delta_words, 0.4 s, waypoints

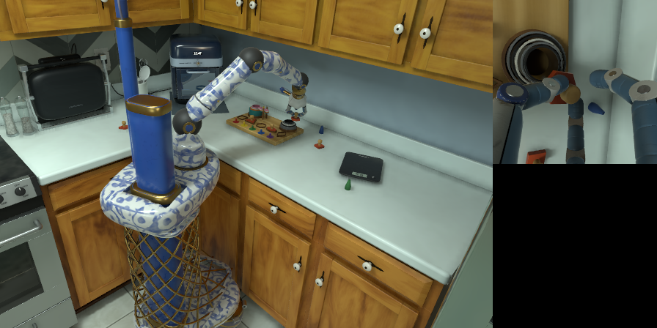R 281 671 1718, 9 81 58, 91 -30 28, 26, tips 0 -16 146, 23 13 147, -17 12 149. Base. Camera 795, 2 50 87, 100 -4 0

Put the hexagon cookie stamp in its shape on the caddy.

R left 121 down 8 away 20 tipnear 1 ccw 29 close 15t500503499i500500500m503496499 B500500500
